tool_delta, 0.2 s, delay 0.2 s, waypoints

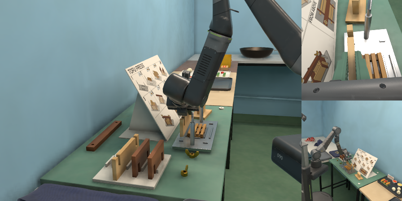R 128 349 1112, 23 60 77, 96 0 -28, 11. Base. Camera 438, -1 26 97, 100 3 0

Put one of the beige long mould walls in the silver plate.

R499501501500499500489 B500500500
